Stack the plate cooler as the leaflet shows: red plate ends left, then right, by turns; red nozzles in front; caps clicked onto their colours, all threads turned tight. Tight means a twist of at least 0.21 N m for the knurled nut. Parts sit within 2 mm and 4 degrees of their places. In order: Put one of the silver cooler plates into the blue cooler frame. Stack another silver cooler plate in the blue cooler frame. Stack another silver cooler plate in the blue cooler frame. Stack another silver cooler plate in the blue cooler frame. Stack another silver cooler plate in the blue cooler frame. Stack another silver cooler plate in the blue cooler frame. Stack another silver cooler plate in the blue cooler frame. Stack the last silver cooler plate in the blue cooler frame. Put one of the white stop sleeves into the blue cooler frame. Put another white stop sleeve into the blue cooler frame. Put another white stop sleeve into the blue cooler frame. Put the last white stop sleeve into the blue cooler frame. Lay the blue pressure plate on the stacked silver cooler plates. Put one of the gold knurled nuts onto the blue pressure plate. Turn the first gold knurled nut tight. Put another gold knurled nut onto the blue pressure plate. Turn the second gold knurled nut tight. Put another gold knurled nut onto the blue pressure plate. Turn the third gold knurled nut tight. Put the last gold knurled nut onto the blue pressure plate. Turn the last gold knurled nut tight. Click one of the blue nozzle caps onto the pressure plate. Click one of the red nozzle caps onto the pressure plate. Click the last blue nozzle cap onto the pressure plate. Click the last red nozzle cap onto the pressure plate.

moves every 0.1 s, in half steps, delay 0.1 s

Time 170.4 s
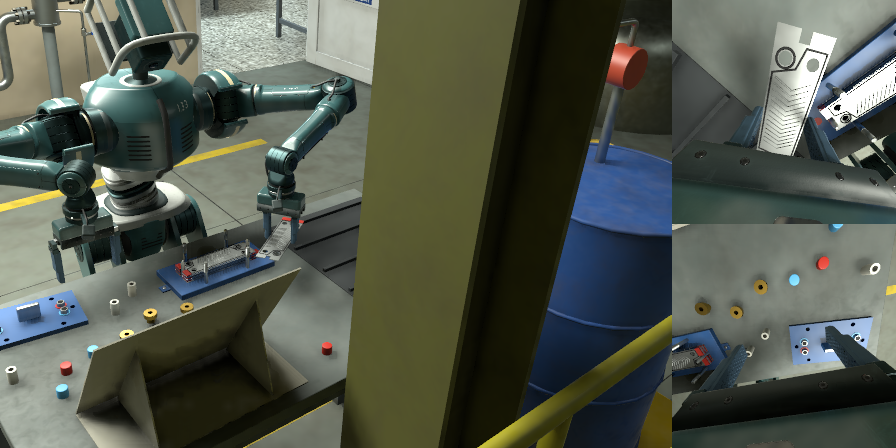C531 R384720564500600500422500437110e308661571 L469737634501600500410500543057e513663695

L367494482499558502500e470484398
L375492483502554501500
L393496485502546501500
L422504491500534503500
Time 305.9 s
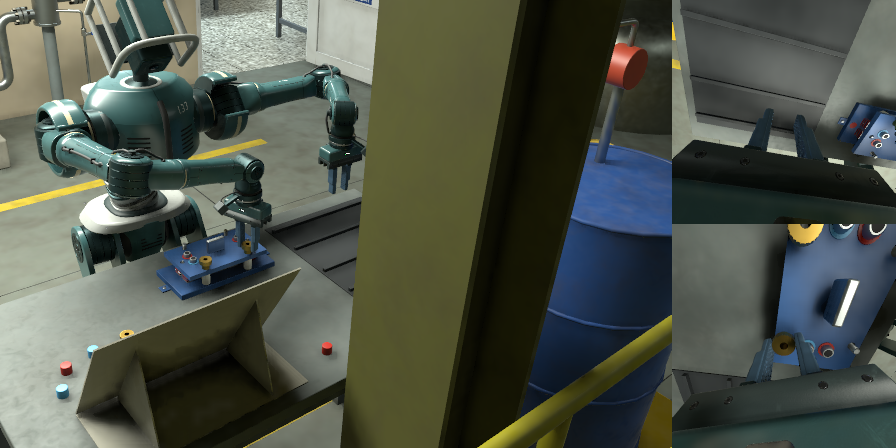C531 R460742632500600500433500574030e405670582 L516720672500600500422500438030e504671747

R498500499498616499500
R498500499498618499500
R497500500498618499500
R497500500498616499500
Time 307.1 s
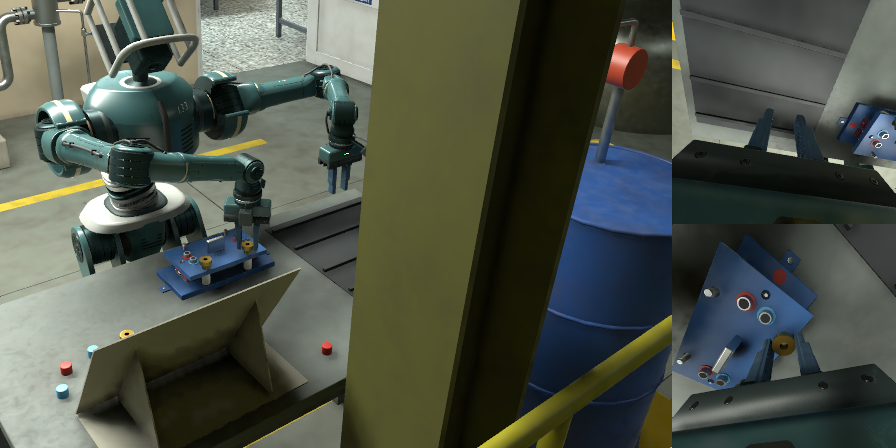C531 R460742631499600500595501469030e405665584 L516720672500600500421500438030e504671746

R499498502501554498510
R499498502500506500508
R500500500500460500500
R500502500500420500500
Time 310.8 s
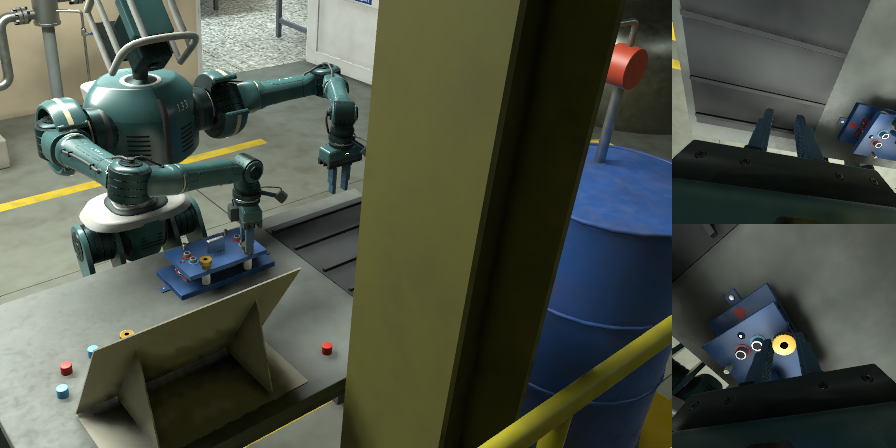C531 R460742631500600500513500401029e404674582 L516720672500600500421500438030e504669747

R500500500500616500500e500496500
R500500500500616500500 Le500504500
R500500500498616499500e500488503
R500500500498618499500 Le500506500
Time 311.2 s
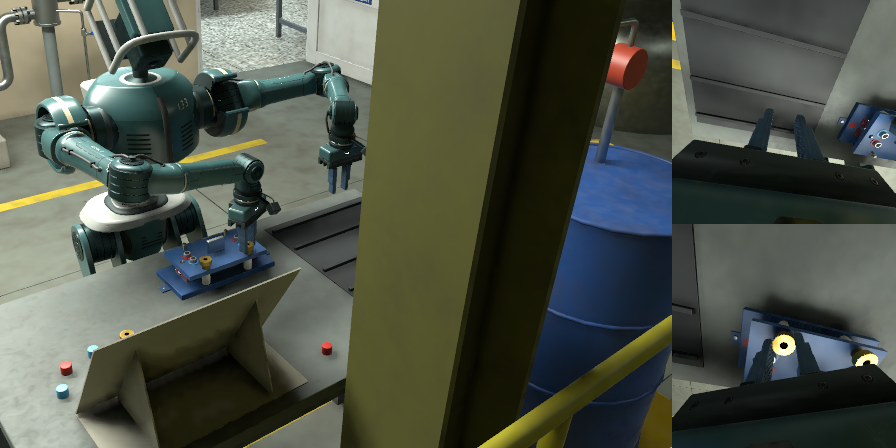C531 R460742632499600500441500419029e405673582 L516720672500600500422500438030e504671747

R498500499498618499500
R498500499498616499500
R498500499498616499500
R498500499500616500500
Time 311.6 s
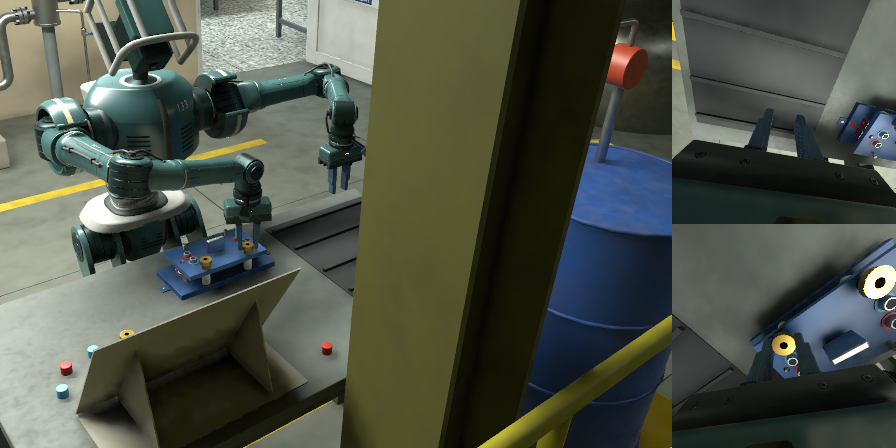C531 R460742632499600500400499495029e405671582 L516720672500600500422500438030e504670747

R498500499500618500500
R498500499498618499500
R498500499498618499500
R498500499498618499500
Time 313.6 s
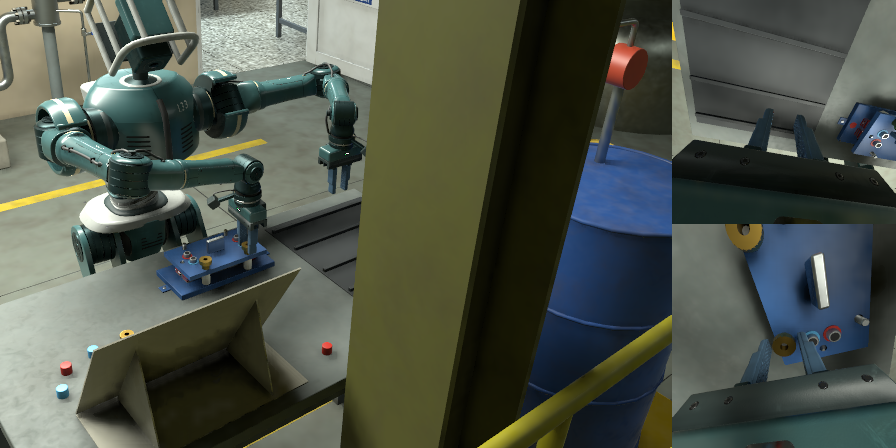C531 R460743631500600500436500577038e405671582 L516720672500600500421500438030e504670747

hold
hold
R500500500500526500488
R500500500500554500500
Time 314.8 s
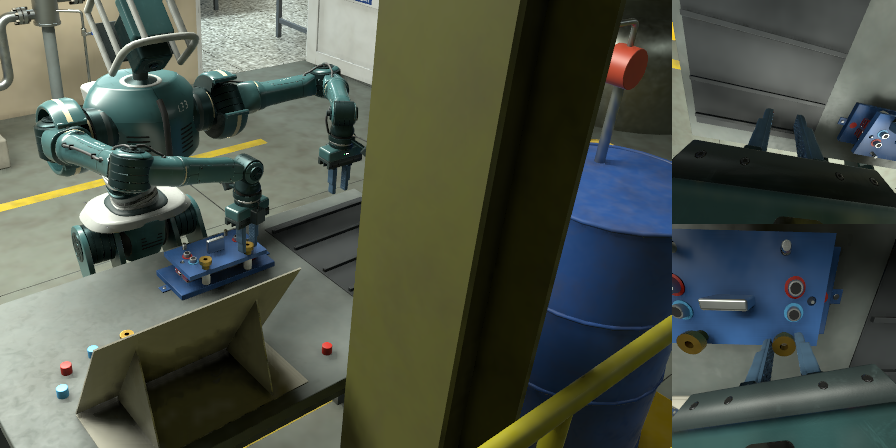C531 R460743632500600500566500575030e405668583 L516720672500600500422500438030e504670747

hold
hold
hold
R500500500500508500490
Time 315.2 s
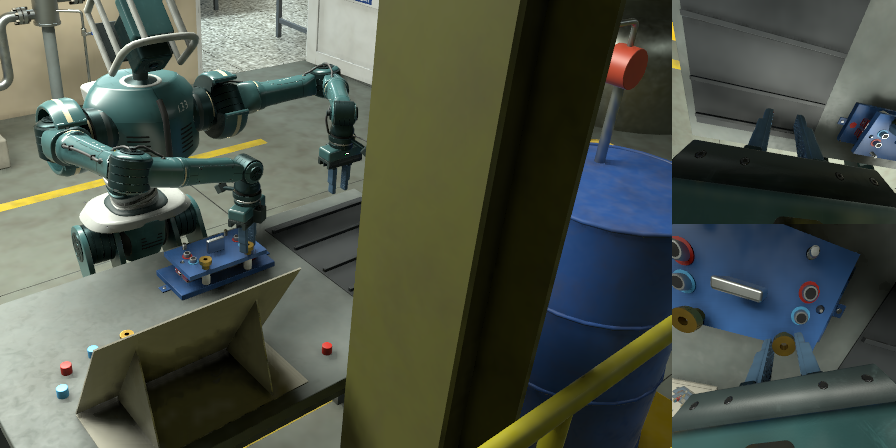C531 R460743631500600500537500593030e405669583 L516720672500600500422500438030e504670747

R500500500500520500500
R500500500500530500500
R500500500500538500500
R499500502500542500500
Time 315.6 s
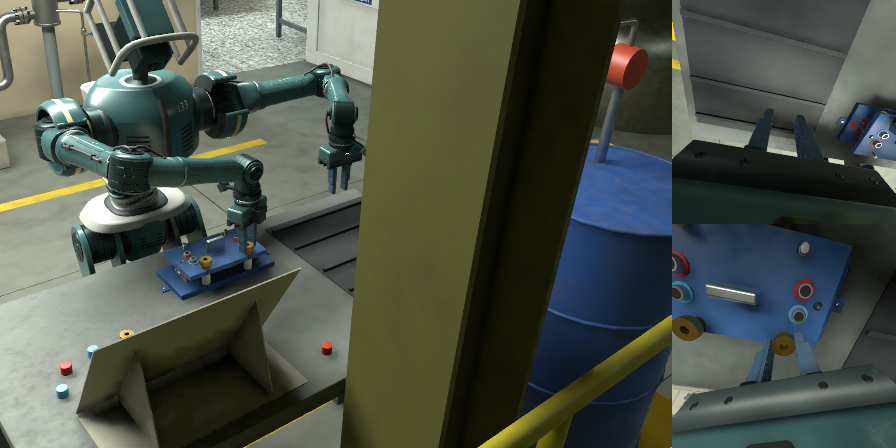C531 R460743631500600500551500586029e405668583 L516720672500600500421500438030e504670747

R499500502500540500500
R500500500500530500500
R502500501500518500500
hold
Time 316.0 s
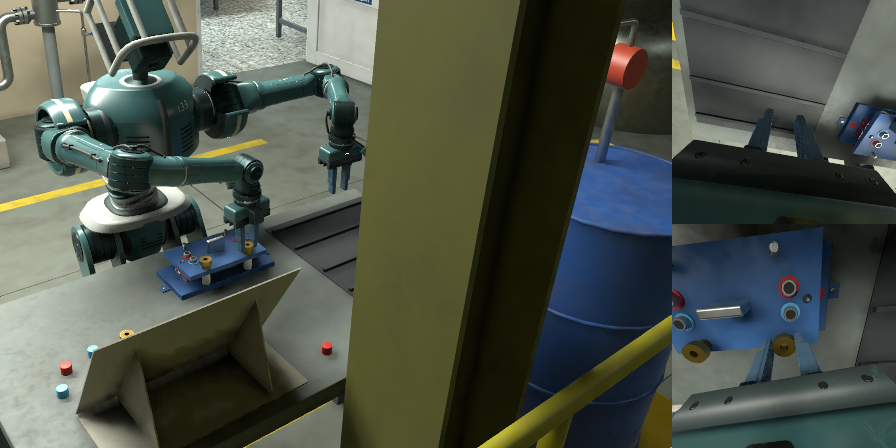C531 R460743632500600500571500570029e405668583 L516720672500600500421500438030e504670747

hold
R500500500501510498500
R500500500501520498500
R500500500500526500500
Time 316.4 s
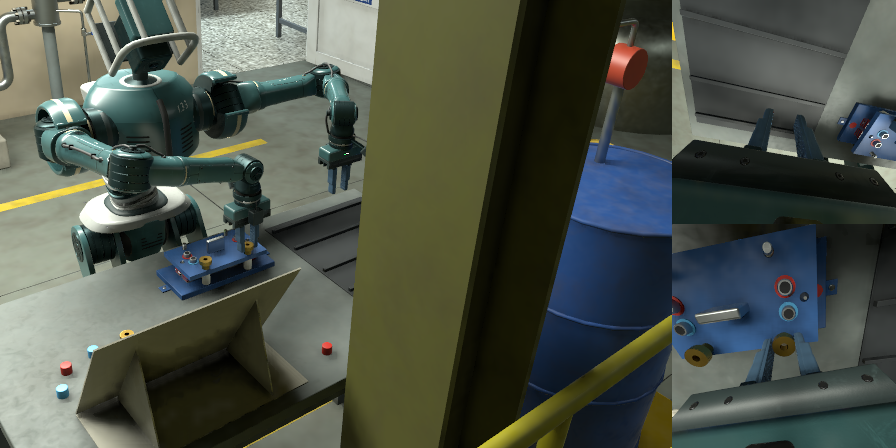C531 R460743632500600500577500564029e405668583 L516720672500600500421500438030e504670747

R500500500500528500500
R500500500500520500500
hold
R500500500500504500500
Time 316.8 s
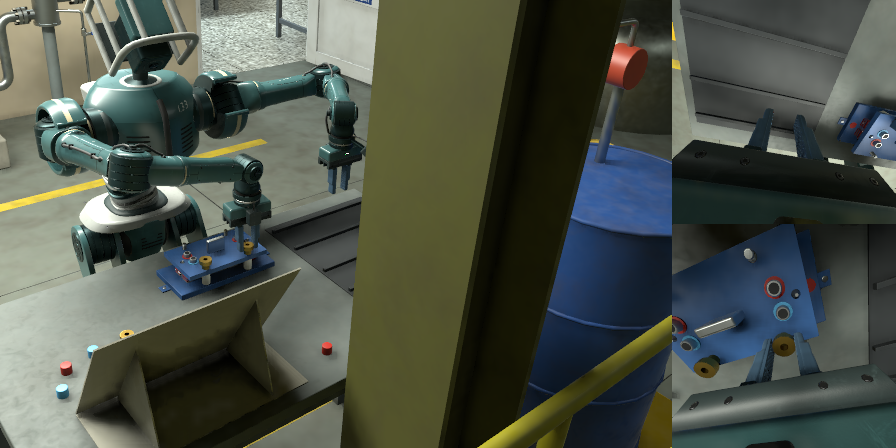C531 R460743632500600500585500553029e405668583 L516720672500600500422500438030e504670747

hold
hold
R500500500500502500512
hold
hold
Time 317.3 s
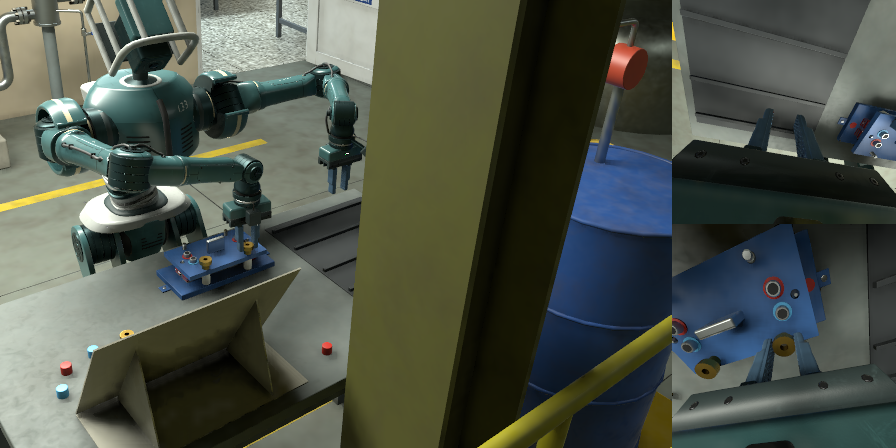C531 R460743632500600500585500553034e405668583 L516720672500600500421500438030e504670747

hold
R500494500
R500484500
R500468500
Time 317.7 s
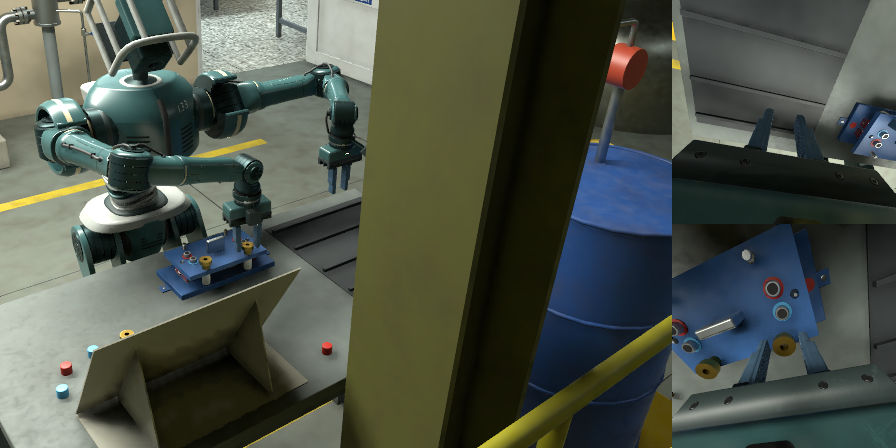C531 R460741632500600500585500552041e405667583 L516720672500600500421500438030e504670747

R500450500
R500444500
R500452500
R500470500
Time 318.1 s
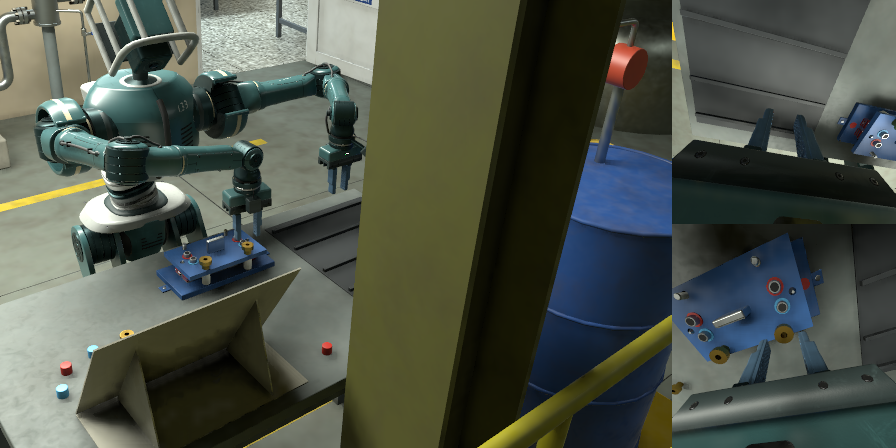C531 R460731632500600500585500552041e403661583 L516720672500600500422500438030e504670747

R500486500
hold
hold
hold
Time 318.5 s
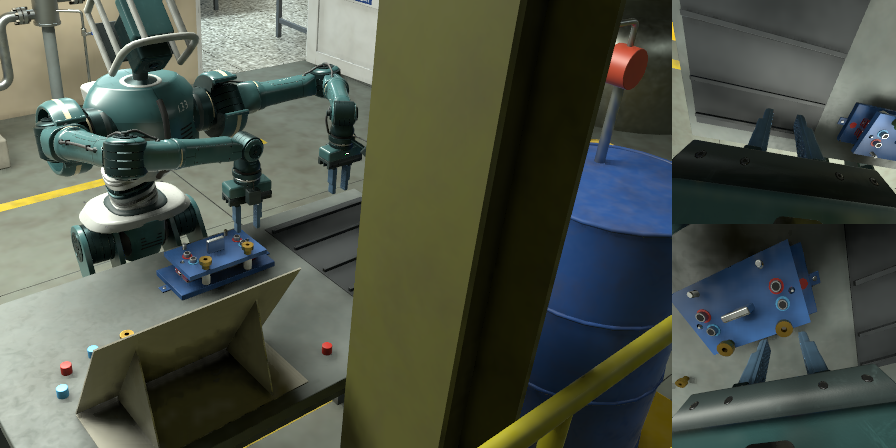C531 R460729632500600500585500552041e403660583 L516720672500600500421500438030e504670747

B500501499
B499506495
B498512489
B497518482
B496524477
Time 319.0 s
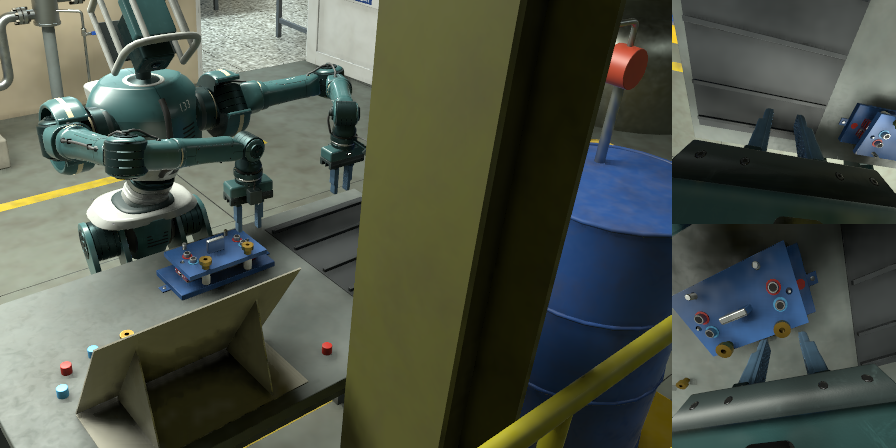C531 R462729633500600500587500549041e403661586 L519720671500600500419500441030e510670746

B495528474
B495531471
B495533469
B495535467
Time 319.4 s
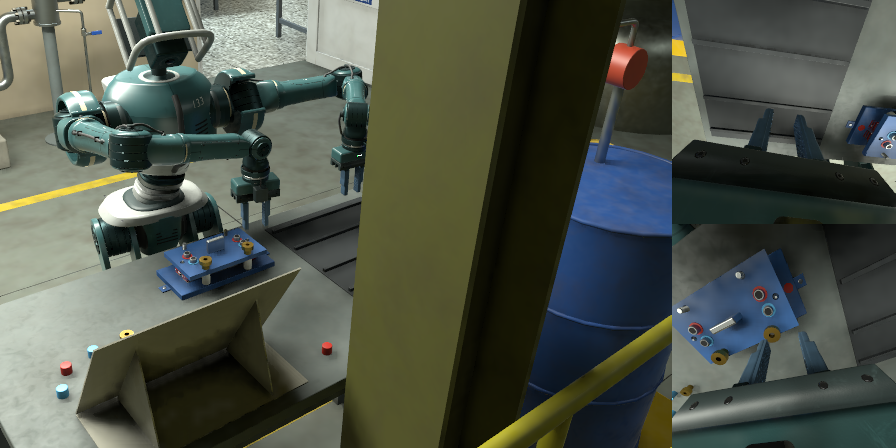C531 R466729636500600500591500542041e404661594 L526720670500600500415500448030e524670745

B495535467
B495533469
B495530471
B495527474
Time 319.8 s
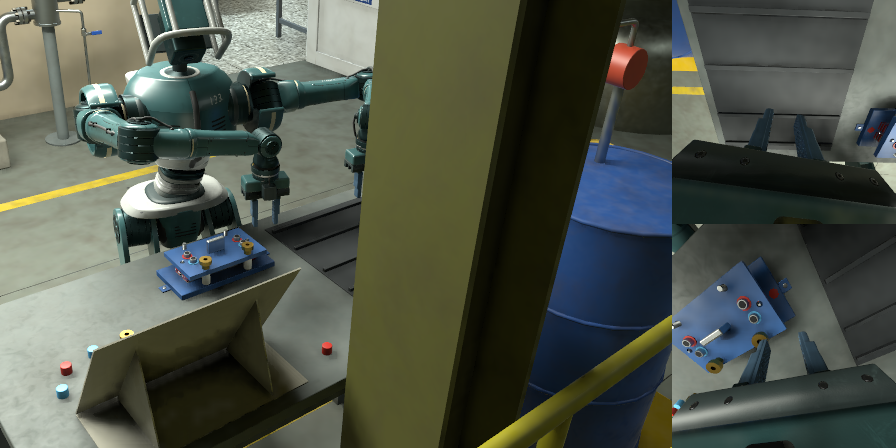C531 R472729640500600500595500532041e406661604 L535720667500600500410500457030e540670742

B496523478
B497517484
B498511490
B499505495
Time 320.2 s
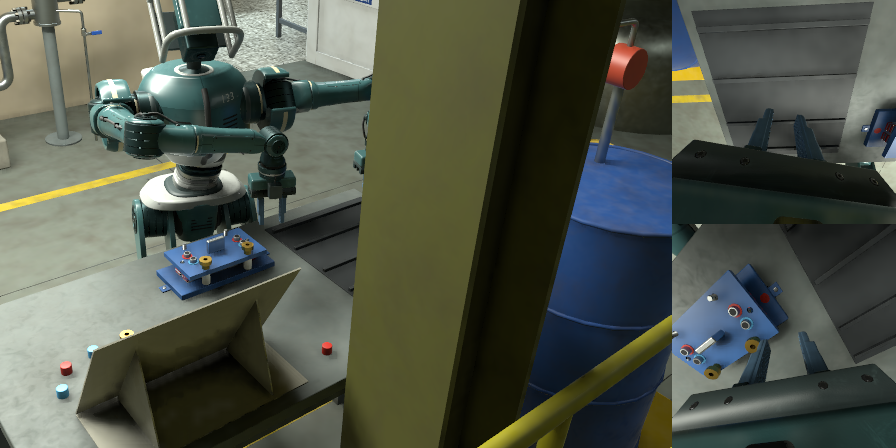C531 R475729641500600500596500528041e407661609 L539720666500600500408500461030e548670740

hold
hold
hold
hold
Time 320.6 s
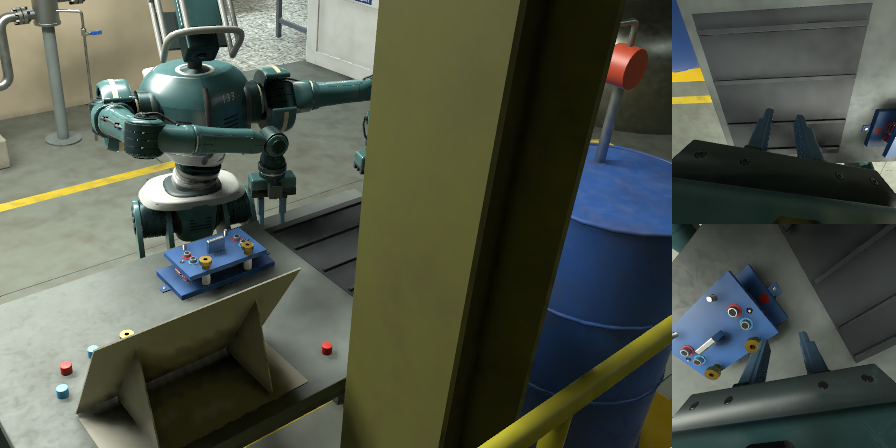C531 R475729641500600500596500528041e407660609 L539720665500600500408500461030e548670740

R491502490500490500515
R478504475500478500500
R457508453500460500500
R439512434500442500500
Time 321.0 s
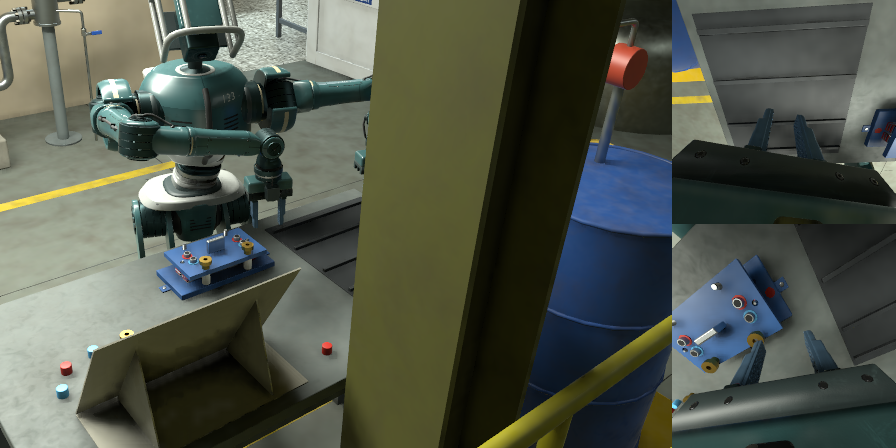C531 R470730635500600500590500544056e401661606 L539720665500600500408500461030e548670740

R425514417499428502500
R415514406499418502500
R410516401501414503500
R411516400501412503500
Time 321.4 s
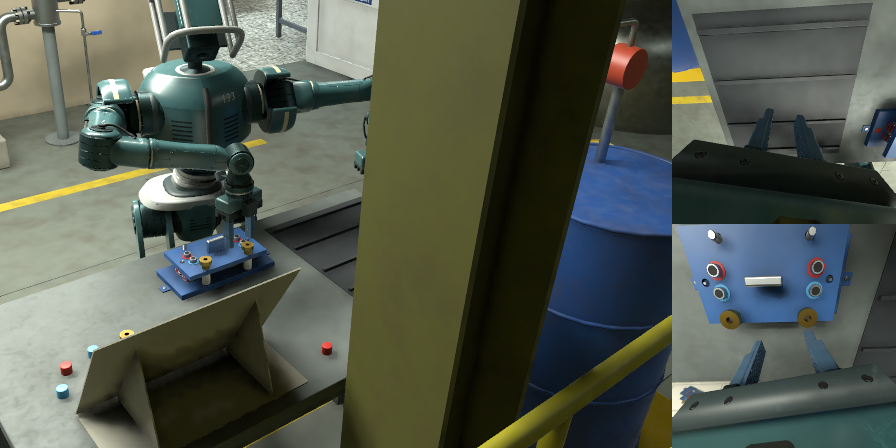C531 R450733613500600500543500590056e379665599 L539720665500600500408500461030e548670740

R411516400499412502500
R410516401500412500500
R412516402500412500500
R412516402499414502500e428508510
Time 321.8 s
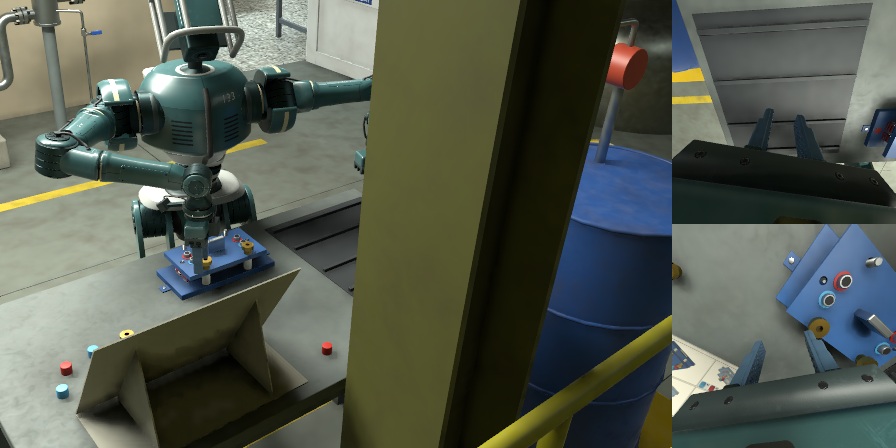C531 R433736593501600501486500599056e357670598 L539720665500600500408500461030e548670740

R413516400499412502500
R414514401500412500500
R412516402499414502500
R418516409499418502500
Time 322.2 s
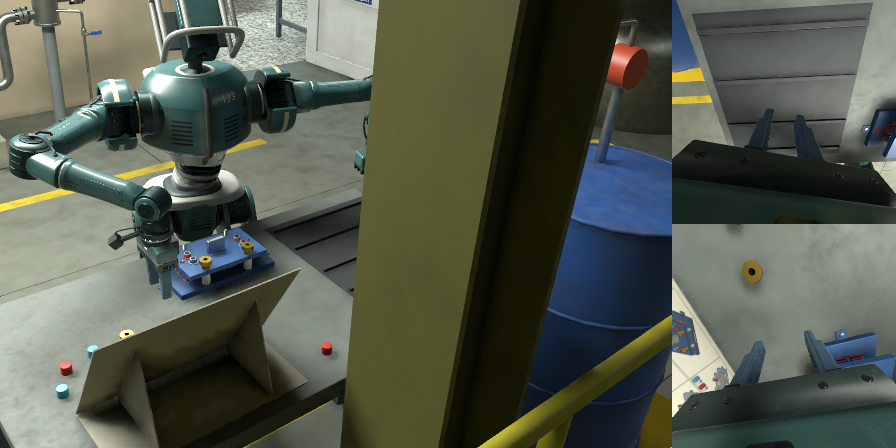C531 R411740569500600500424500565056e345672601 L539720665500600500408500461030e548670740

R434514427500432500500
R452512446500450500500
R472514468499470502500
R487516485497486501500
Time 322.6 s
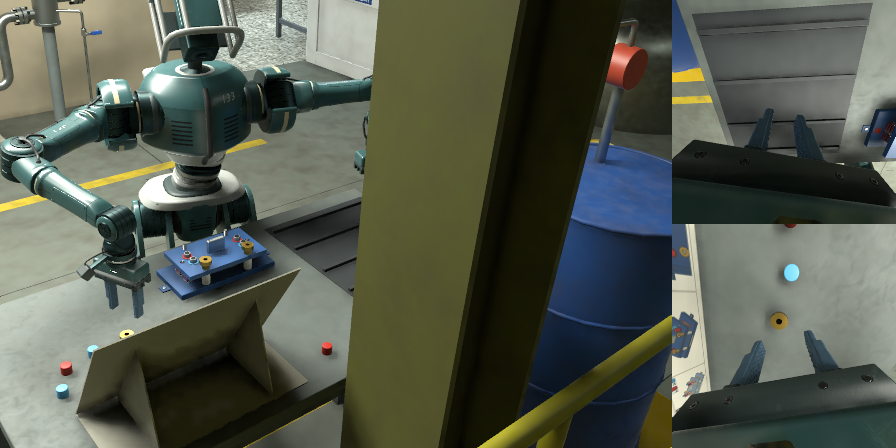C531 R402744558500600500407500537056e341675602 L539720665500600500408500461030e548670740

R498512495
R501508498
R500504500500500500500
hold
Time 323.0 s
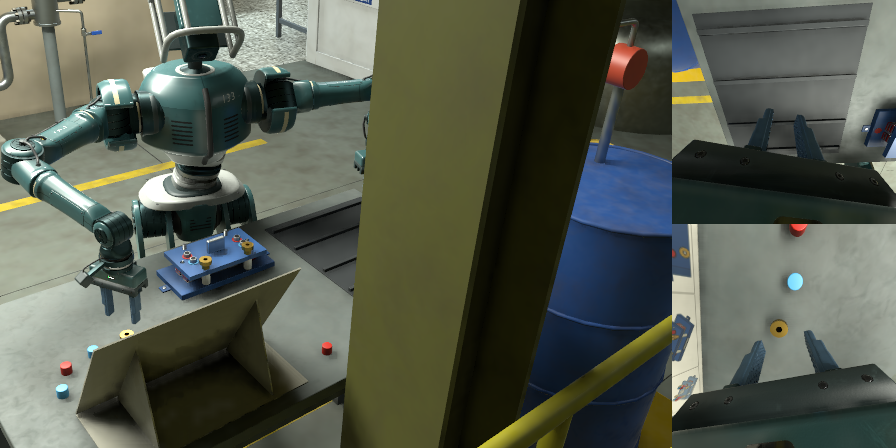C531 R402745558500600500407500536056e341676602 L539720665500600500408500461030e548670740

hold
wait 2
R503506499500500500488
R504514495
R507524494
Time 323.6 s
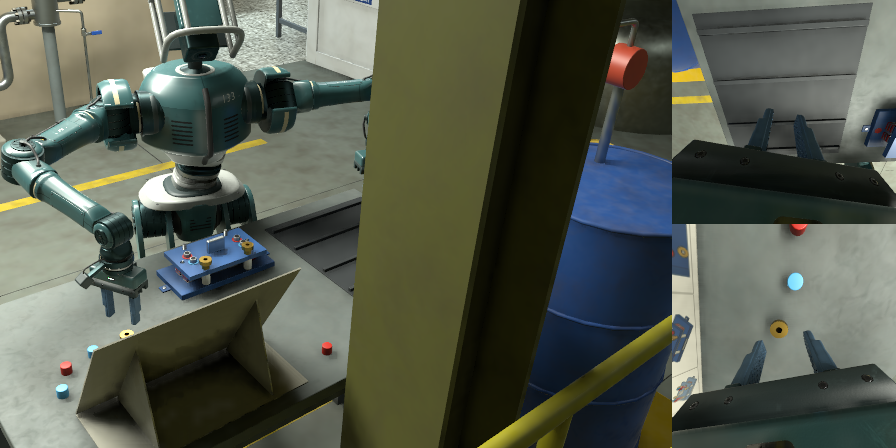C531 R402747557500600500407500536044e342676602 L539720665500600500408500461030e548670740

R507530494
R505532493
R503528497
R501528498
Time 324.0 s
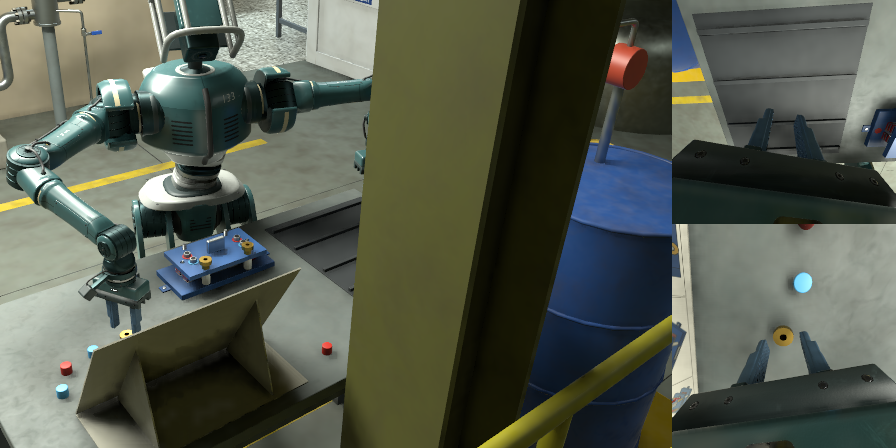C531 R403754556500600500407500536044e344679601 L539720665500600500408500461030e548670740

R500528500e508506497
R500520500
R503510499
hold
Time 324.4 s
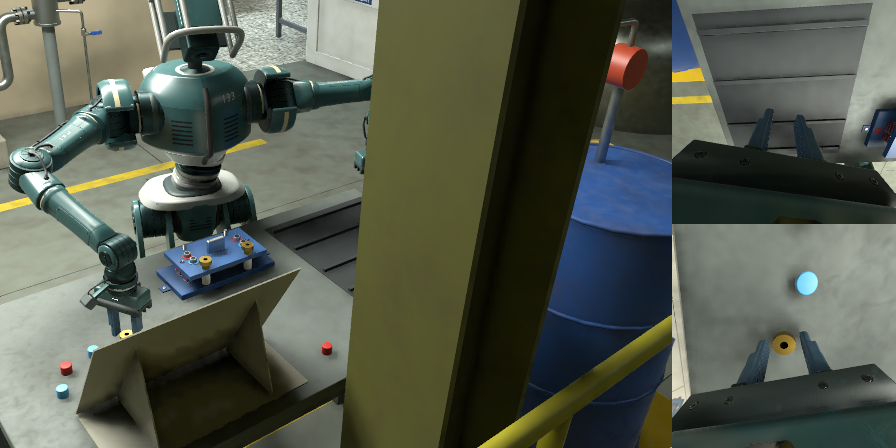C531 R404758556500600500407500536044e346680601 L539720665500600500408500461030e548670740

hold
hold
R498500499500500500480
hold
R500500500
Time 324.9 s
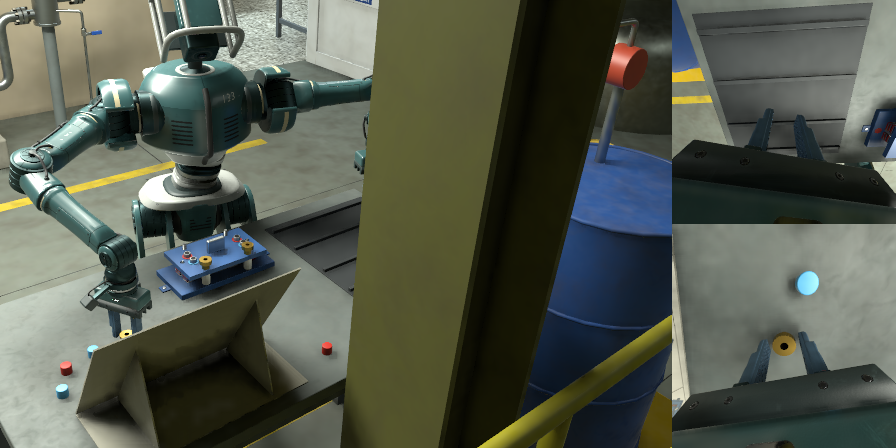C531 R403758556500600500407500536031e346681601 L539720665500600500408500461030e548670740

hold
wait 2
R500492500
R500476500
R500456504500498500500
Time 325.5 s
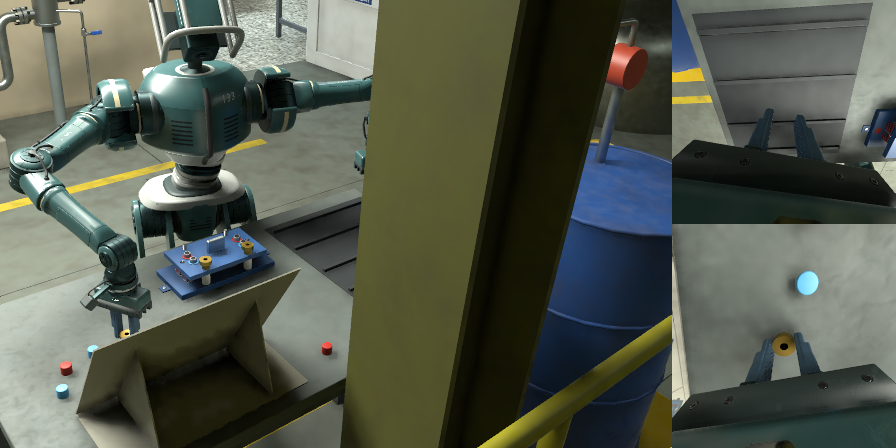C531 R403757556500600500407500536029e345680601 L539720665500600500408500461030e548670740

R503438512500494500500
R507438529500482500500
R513454556502466501500
R519468585502450501500
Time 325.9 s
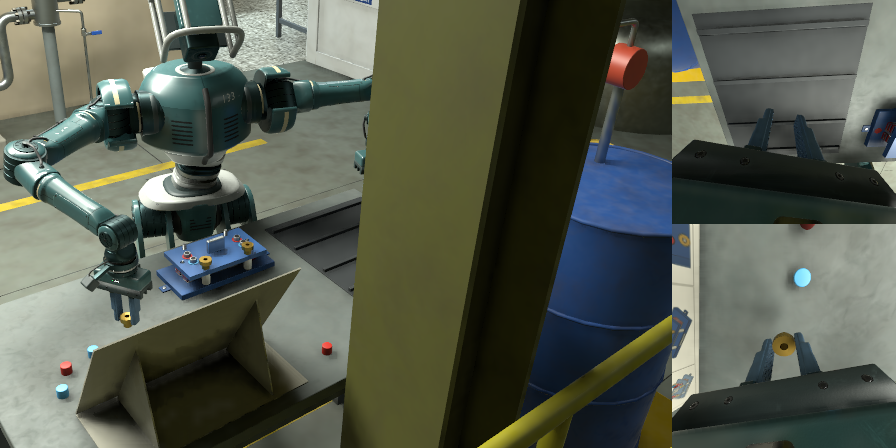C531 R405744563500600500402500522029e341675602 L539720665500600500408500461030e548670740

R526472610500436500500
R529474624500428500500e478482510
R530472631502424501500e491478505
R530472631502422501500
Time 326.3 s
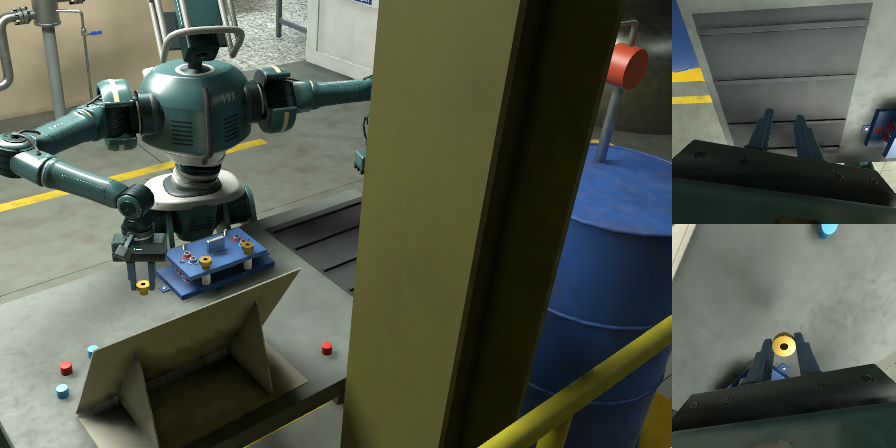C531 R410738586500600499403500477029e337671604 L539720665500600500408500461030e548670740

R531474629502422501500
R529474628502424501500
R530474627502424501500
R526478614502432501500
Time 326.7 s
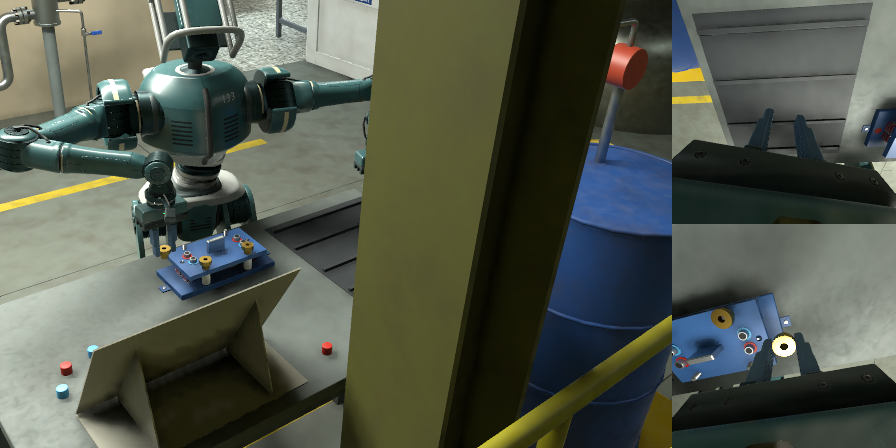C531 R417731618500600500437500422029e343668602 L539720665500600500408500461030e548670740

R523486593502446501500e557484486
R515496566502462501500e546490490
R509508534502478501500e529500493
R504516515e511504496
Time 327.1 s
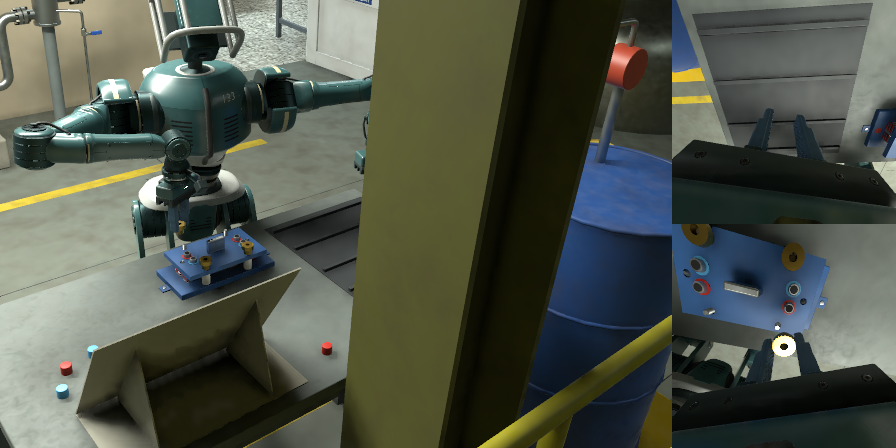C531 R420730632499600500463500407029e352666600 L539720665500600500408500461030e548670740

R503514503501498498500e503506499
R500508500
R500502500
hold
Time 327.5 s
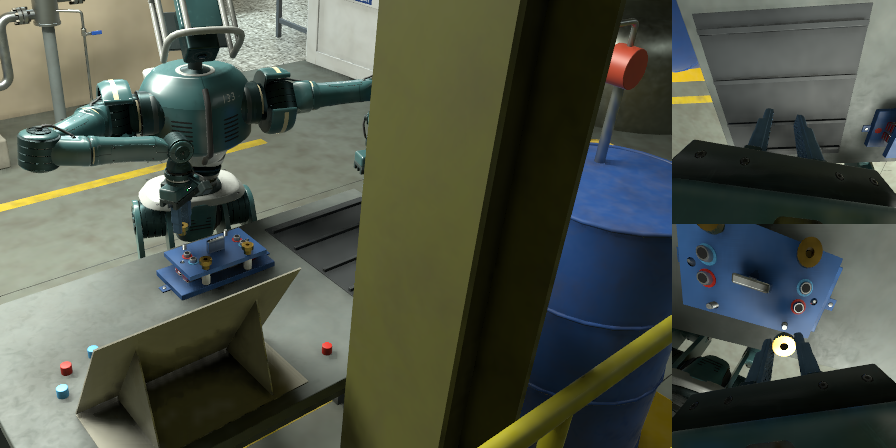C531 R420732633500600501464501407029e352667599 L539720665500600500408500461030e548670740

hold
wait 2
R501506498
R503512497
R506518496
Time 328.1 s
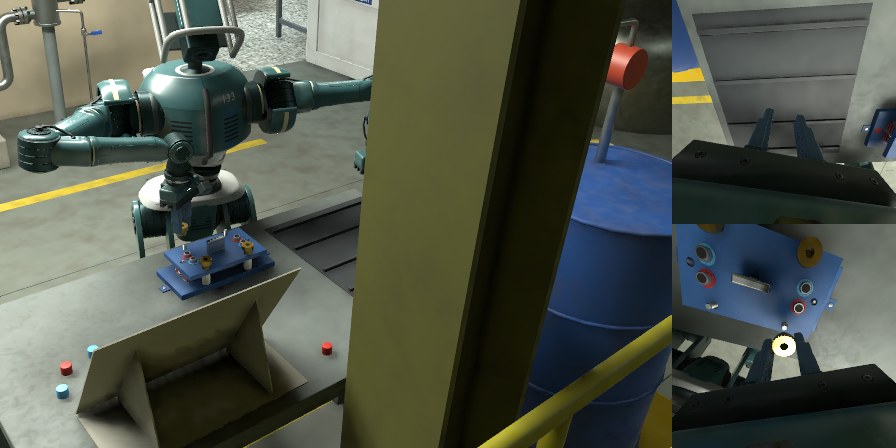C531 R420733633500600500464500407029e353668599 L539720665500600500408500461030e548670740

R506522496
R503522497497500501500
R503518499
R500516500500500500500
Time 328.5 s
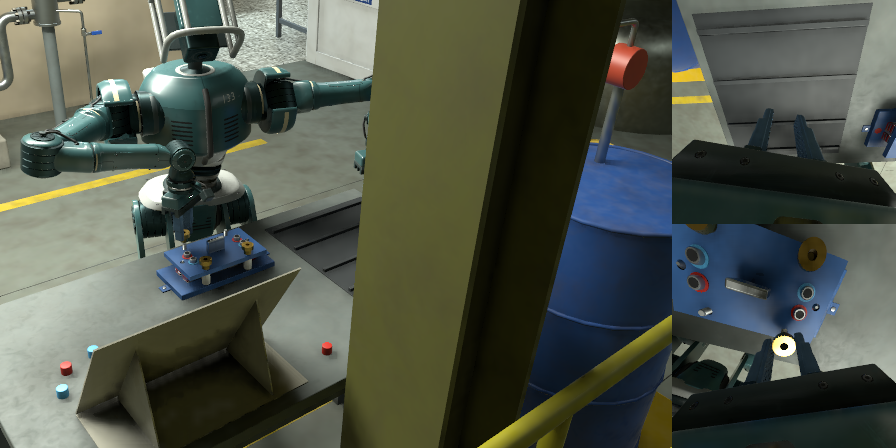C531 R421738632499600500464499407029e355670599 L539720665500600500408500461030e548670740

R500514500
R500510500
R500506500
hold
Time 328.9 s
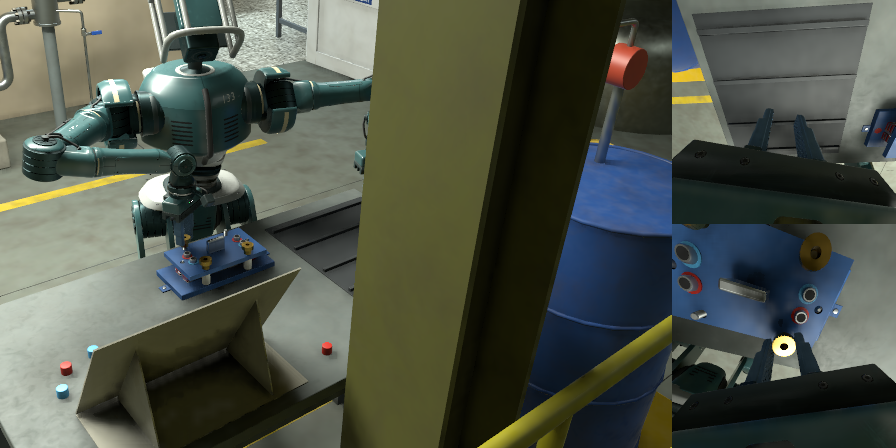C531 R421741632500600500464500407029e355672598 L539720665500600500408500461030e548670740

hold
hold
R500500500500524500506
R500500500500554500500
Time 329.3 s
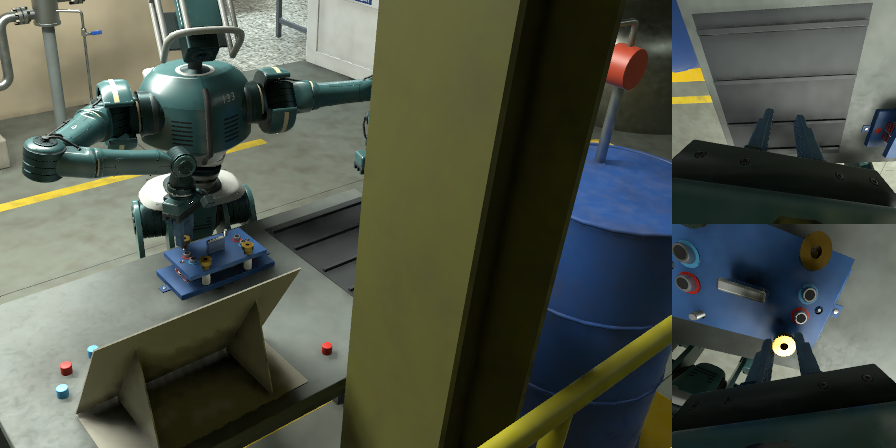C531 R421741632500600500462500408029e355672599 L539720665500600500408500461030e548670740

R500500500501582498500
R501500503501604498500e500500500
R501500503501616498500
R501500503501616498500
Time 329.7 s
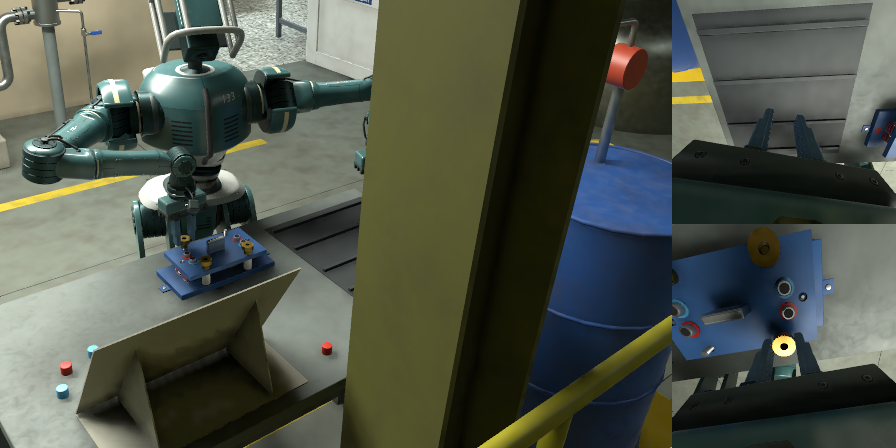C531 R421741632500600500408500461030e355673598 L539719665500600500408500461030e548670740

R501500503501616498500
R501500503499618497500e500504500
R501500503499618497500
R501500503502616496500
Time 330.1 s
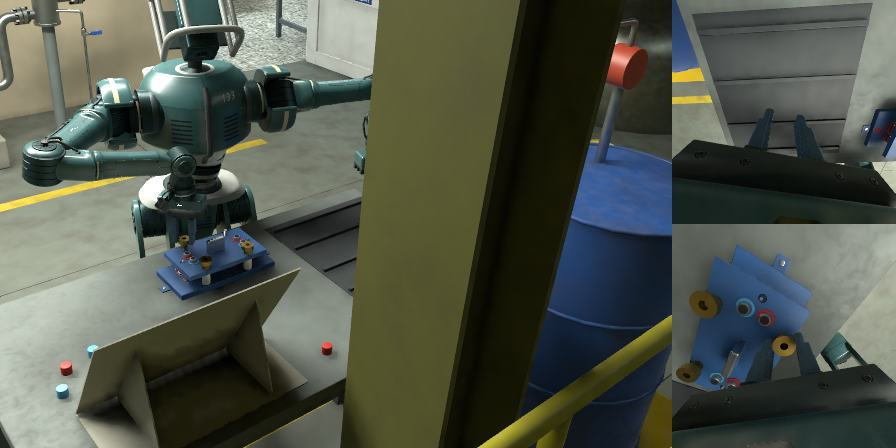C531 R421741632499600500407500537030e354674598 L539719665500600500408500461030e548669740

R504500502502618496500e496506500 Le498500499
R504500502499616497500
R504500502499616497500
R504500502499616497500
